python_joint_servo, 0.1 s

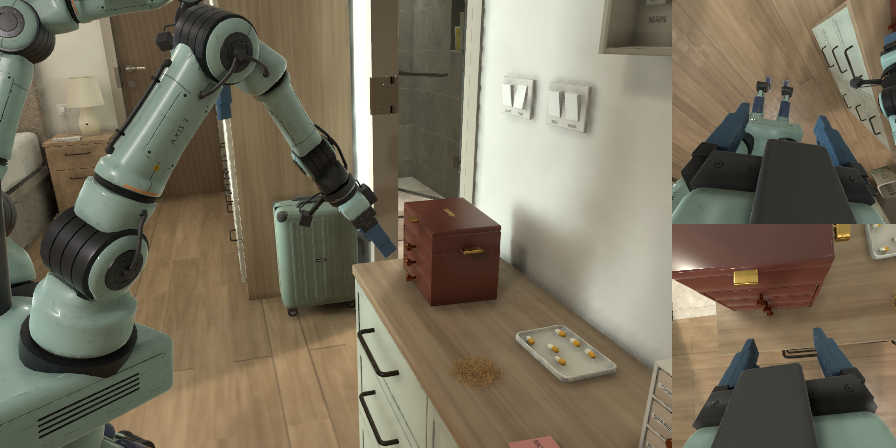R joints -6 18 -15 111 -77 29 93, 427 -347 129, 42 -37 -83, -66 -75 0, 80. L joints -49 22 -1 71 -19 97 46, 295 -39 389, 0 0 -100, 0 -100 0, 94. Torso joints 277. Camera -444 -813 519, 79 51 -34, 53 -84 -4
right.servo_j([-0.101, 0.308, -0.260, 1.939, -1.345, 0.509, 1.628])
right.gripper.move(0.080)
left.servo_j([-0.863, 0.380, -0.022, 1.233, -0.338, 1.685, 0.804])
left.gripper.move(0.094)
torso.move(0.277)

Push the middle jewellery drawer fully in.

right.servo_j([-0.081, 0.243, -0.192, 1.908, -1.081, 0.595, 1.356])
